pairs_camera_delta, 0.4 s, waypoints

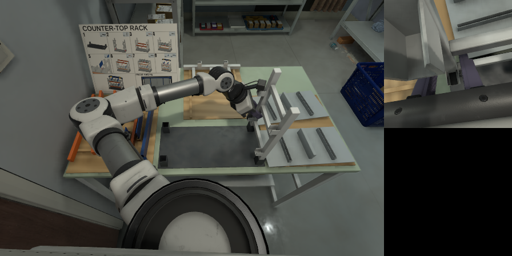R 246 -63 679, 71 38 59, 2 83 -56, 32. Base. Head 2 56. Camera 1454, 0 -56 -83

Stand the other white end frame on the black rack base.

position x=-44 y=-28 z=-31 rotation rx=+0.2 ry=-0.1 rz=+0.3 grip=+10 | base forward=+0 left=+0 turn_left=+0.0
